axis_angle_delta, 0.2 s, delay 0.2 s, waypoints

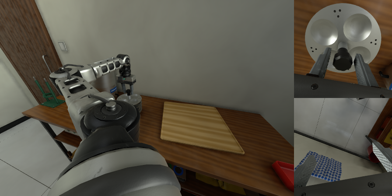R 303 -353 515, 0 0 -100, 0 100 0, 110. L 132 690 176, 5 7 -100, -78 62 0, 45. Base. Head 72 31. Camera 68 85 484, 27 82 -51, 95 -31 0

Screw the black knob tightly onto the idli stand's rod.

right position: 0.0 0.0 0.0
left position: 0.1 0.2 0.3; rotation: -0.06 0.02 1.00 46.2
base: 0.0 0.0 0.0
head: -0.2 0.0
